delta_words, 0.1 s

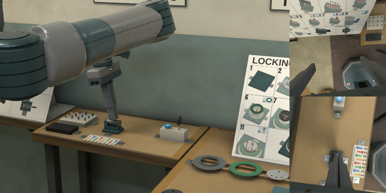R -111 534 1455, 16 98 -8, -43 0 -90, 2. L -525 284 1528, 0 100 0, 94 0 -35, 128. Camera 590, -1 31 95, 100 2 0

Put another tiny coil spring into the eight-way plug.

R left 2 down 2 away 1 tipaway 0 open 2 L right 0 tipaway 0
